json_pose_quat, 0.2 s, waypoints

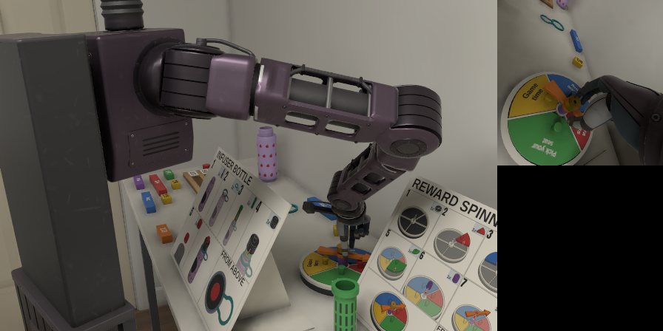R 455 -126 73, 1 1 -100, 86 50 1, 32, tips 13 19 105, 21 65 106, 6 62 105, -9 34 55, -18 33 50. Base. Camera -327 -752 596, 60 74 -31, 76 -65 -5
{"arm": {"position": [0.455, -0.126, 0.073], "rotation": [0.002, 0.498, 0.867, 0.004], "gripper": 0.032, "thumb": [0.013, 0.019, 0.105], "index": [0.021, 0.065, 0.106], "middle": [0.006, 0.062, 0.105], "ring": [-0.009, 0.034, 0.055], "little": [-0.018, 0.033, 0.050]}, "base": [0.000, 0.000, 0.000]}

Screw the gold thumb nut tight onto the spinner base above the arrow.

{"arm": {"position": [0.456, -0.113, 0.073], "rotation": [0.000, 0.499, 0.866, -0.003], "gripper": 0.029, "thumb": [0.012, 0.018, 0.105], "index": [0.020, 0.060, 0.106], "middle": [0.006, 0.061, 0.105], "little": [-0.018, 0.032, 0.050]}, "base": [0.000, -0.001, -0.001]}
